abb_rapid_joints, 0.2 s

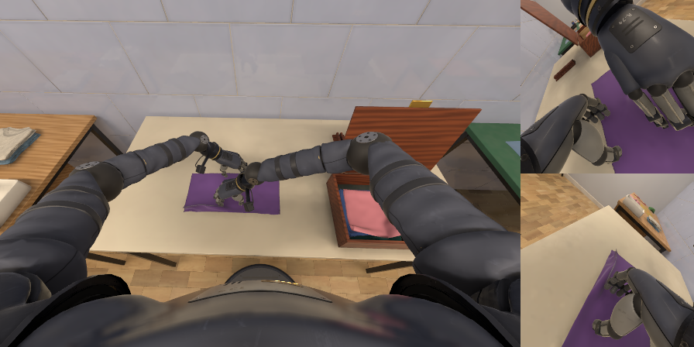R joints 70 6 -117 79 84 -22 -15, 419 116 27, 0 -1 -100, 2 100 -1, 59, tips 15 10 124, 21 84 125, 4 84 125, -13 84 122, -27 86 109. L joints 58 28 -85 60 109 -52 -77, 548 113 28, -1 0 -100, 2 100 0, 59, tips 15 -10 124, 21 -83 125, 4 -84 125, -13 -84 122, -28 -86 110. Torso joints 811. Base. Head 0 57. Camera 120 0 709, 54 0 -84, 0 -100 0
T_ROB_R: MoveAbsJ [70.0,6.3,-117.3,78.8,84.2,-22.5,-15.4], vmax, fine, tool0;
T_ROB_R: g_MoveTo 58.8;
T_ROB_R: Set_thumb [14.9,9.8,124.2];
T_ROB_R: Set_index [20.8,83.6,125.2];
T_ROB_R: Set_middle [3.6,83.7,125.3];
T_ROB_R: Set_ring [-12.6,84.3,121.9];
T_ROB_R: Set_little [-27.5,85.6,109.2];
T_ROB_L: MoveAbsJ [57.6,28.3,-85.4,60.5,109.2,-51.6,-76.8], vmax, fine, tool0;
T_ROB_L: g_MoveTo 58.8;
T_ROB_L: Set_thumb [14.8,-9.8,124.3];
T_ROB_L: Set_index [21.3,-83.5,125.0];
T_ROB_L: Set_middle [3.9,-83.8,125.0];
T_ROB_L: Set_ring [-12.5,-84.0,121.9];
T_ROB_L: Set_little [-27.8,-85.6,109.6];
Set_torso [810.9];
Set_base [0.0,0.0,0.0];
Set_head [0.0,57.2];

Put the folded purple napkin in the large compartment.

T_ROB_R: MoveAbsJ [68.6,5.9,-117.3,77.3,84.5,-22.0,-16.8], vmax, fine, tool0;
T_ROB_R: Set_thumb [15.0,10.0,124.2];
T_ROB_R: Set_index [20.8,83.8,125.2];
T_ROB_R: Set_middle [3.6,83.9,125.4];
T_ROB_R: Set_ring [-12.5,84.4,121.9];
T_ROB_R: Set_little [-27.4,86.4,109.2];
T_ROB_L: MoveAbsJ [56.6,27.2,-85.0,58.4,109.3,-51.4,-78.4], vmax, fine, tool0;
T_ROB_L: g_MoveTo 59.6;
T_ROB_L: Set_thumb [14.9,-10.4,124.2];
T_ROB_L: Set_index [21.4,-83.3,125.0];
T_ROB_L: Set_middle [3.9,-83.2,125.1];
T_ROB_L: Set_ring [-12.5,-83.5,121.9];
T_ROB_L: Set_little [-27.8,-86.0,109.6];
